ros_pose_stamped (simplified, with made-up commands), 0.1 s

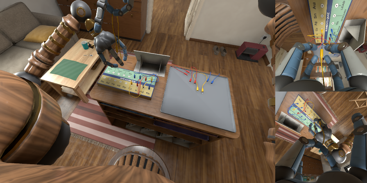R 555 274 514, 0 26 -97, -1 97 26, 0, tips 0 -7 166, 128 0 171, 0 8 164, -128 0 171. L 568 288 253, 2 -52 -86, 71 61 -35, 40, tips 0 30 179, 31 0 178, 0 -30 179, -30 0 179. Base. Camera 104 26 722, 53 17 -83, 31 -95 0
right_pose: {position: {x: 0.5551, y: 0.2739, z: 0.5144}, orientation: {x: 0.006, y: -0.991, z: -0.131, w: 0.000}}
right_gripper: {position: 0.0000}
right_thumb: {thumb_x: 0.0000, thumb_y: -0.0073, thumb_z: 0.1656}
right_index: {index_x: 0.1279, index_y: -0.0002, index_z: 0.1706}
right_middle: {middle_x: 0.0000, middle_y: 0.0077, middle_z: 0.1635}
right_ring: {ring_x: -0.1282, ring_y: 0.0000, ring_z: 0.1705}
left_pose: {position: {x: 0.5680, y: 0.2875, z: 0.2533}, orientation: {x: 0.369, y: 0.890, z: -0.244, w: 0.111}}
left_gripper: {position: 0.0403}
left_thumb: {thumb_x: 0.0000, thumb_y: 0.0297, thumb_z: 0.1786}
left_index: {index_x: 0.0311, index_y: -0.0004, index_z: 0.1784}
left_middle: {middle_x: -0.0002, middle_y: -0.0302, middle_z: 0.1786}
left_ring: {ring_x: -0.0297, ring_y: -0.0001, ring_z: 0.1788}
base: {forward: 0.0000, left: 0.0000, turn_left: 0.000}

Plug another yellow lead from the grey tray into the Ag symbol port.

right_pose: {position: {x: 0.5551, y: 0.2743, z: 0.5143}, orientation: {x: 0.006, y: -0.991, z: -0.131, w: 0.000}}
right_thumb: {thumb_x: 0.0000, thumb_y: -0.0013, thumb_z: 0.1606}
right_index: {index_x: 0.1272, index_y: -0.0002, index_z: 0.1714}
right_middle: {middle_x: 0.0000, middle_y: 0.0024, middle_z: 0.1603}
right_ring: {ring_x: -0.1284, ring_y: 0.0000, ring_z: 0.1704}
left_pose: {position: {x: 0.5681, y: 0.2791, z: 0.2535}, orientation: {x: 0.369, y: 0.890, z: -0.244, w: 0.112}}
left_gripper: {position: 0.0330}
left_thumb: {thumb_x: 0.0000, thumb_y: 0.0256, thumb_z: 0.1786}
left_index: {index_x: 0.0271, index_y: -0.0004, index_z: 0.1784}
left_middle: {middle_x: -0.0002, middle_y: -0.0257, middle_z: 0.1786}
left_ring: {ring_x: -0.0246, ring_y: -0.0001, ring_z: 0.1788}
base: {forward: 0.0001, left: 0.0000, turn_left: 0.000}
